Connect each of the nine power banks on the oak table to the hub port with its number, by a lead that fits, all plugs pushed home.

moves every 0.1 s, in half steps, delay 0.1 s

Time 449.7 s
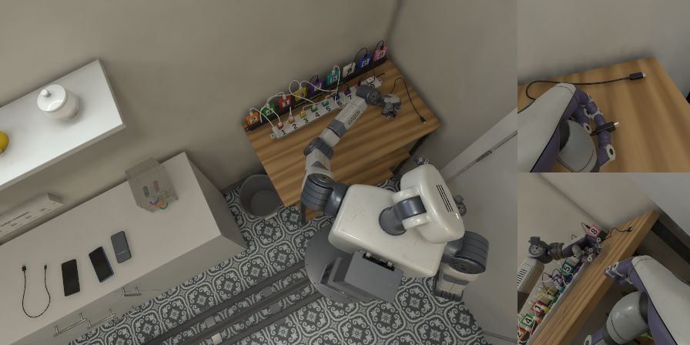C571 R617854360408498539539499592096t515488623i521606624m504606625r487607622l472604602e626840244 L604855428526590464419500441000t518464606i519445607m507455563r490458556l478458551e515820373

L553474464500528500500
L578496447500538500500
L583516443500540500500
L572532452500536500500
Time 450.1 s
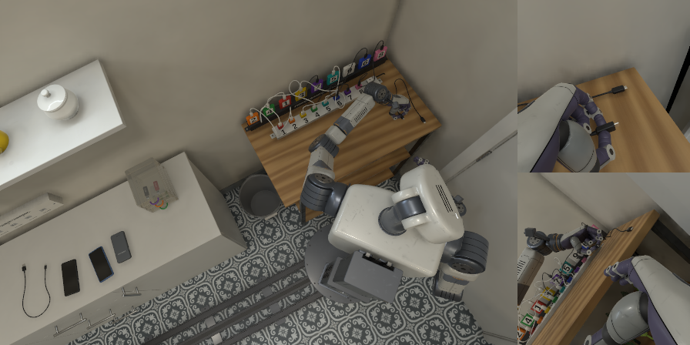C571 R617854360408498539539498592096t515488623i521606624m504606625r487607622l472604602e626840244 L612851422520590461411500455000t518464606i519445607m507455563r490458556l478458551e522817375

L541544471500524500500
L517546489500514500500
L502532499t501494497i501505497r500499500
L498514501t501495498i501504498
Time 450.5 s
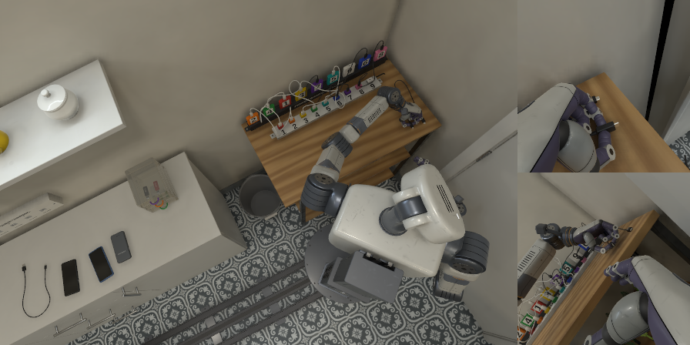C571 R617854360408498539539499592096t515488623i521606624m504606625r487607622l472604602e626840244 L622859415512590457404500473000t518464606i519445607m507455563r490458556l478458551e533814375

hold
hold
hold
L500500500t500498499i500502499
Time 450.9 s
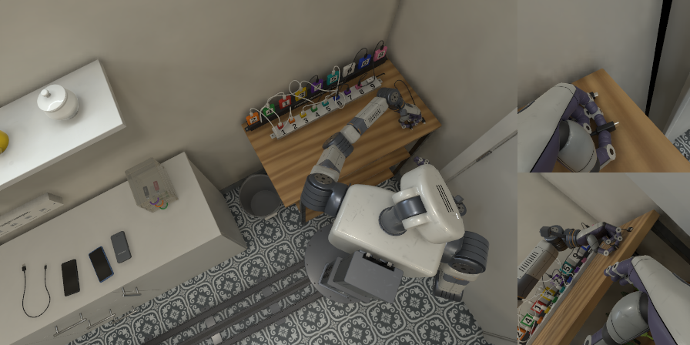C571 R617854360408498539539498592096t515488623i521606624m504606625r487607622l472604602e626840244 L622860415511590458404500473000t518464606i519445607m507455563r490457556l478458551e534814375

Lt500500499i500501500
Lt500502500i500498500
Lt500505501i500496500
Lt500507502i499491500m500501503r500501502l500501501
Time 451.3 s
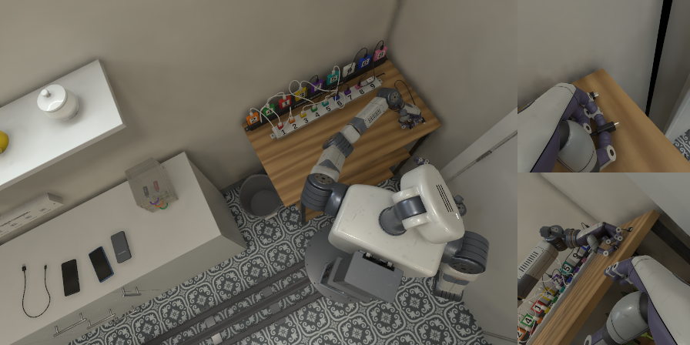C571 R617854360408498539539499592096t515488623i521606624m504606625r487607622l472604602e626840244 L622860415511590458404500473001t518466606i519444607m507455563r490457556l478458551e534814375

Lt500506501i499492500m500501506r500500504l501503503
Lt500502499m500500507r500501503l500502505
Lm500500506r500502506
Lm500500506r500502505l500500502
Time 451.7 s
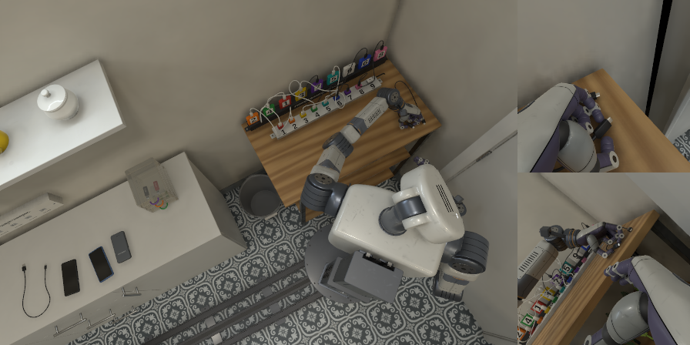C571 R617854360408498539539499592096t515488623i521606624m504606625r487607622l472604602e626840244 L622860415511590458404500473011t518472607i518435607m507456568r490458559l479461554e534814375

Ll501500502
L500492503r500500502
L498476507r500500502l500500502
L494468518l500500502
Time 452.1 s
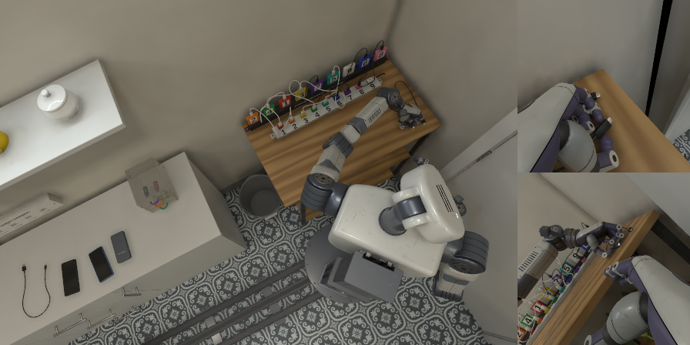C571 R617854360408498539539499592096t515488623i521606624m504606625r487607622l472604602e626840244 L622859415511590458404500473011t518471606i518435607m507456574r490460564l479461557e534814375

L491476530
L492488532l500500502
L495496519
hold
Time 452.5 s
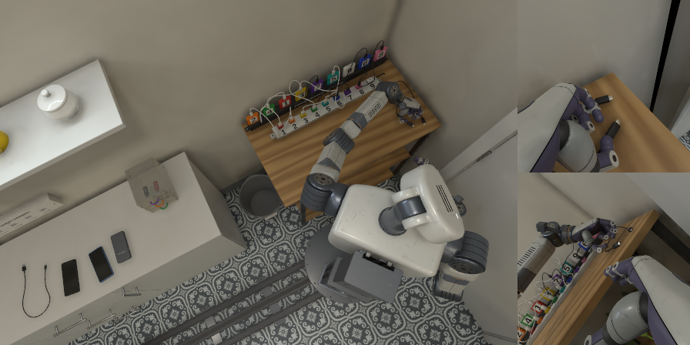C571 R617854360408498539539499592096t515488623i521606624m504606625r487607622l472604602e626840244 L620855420511590457404500473011t518471606i518435607m507456574r490460566l478461559e535810378

hold
hold
L497500500500490500500
L494500499500478500500
L490500500500466500500
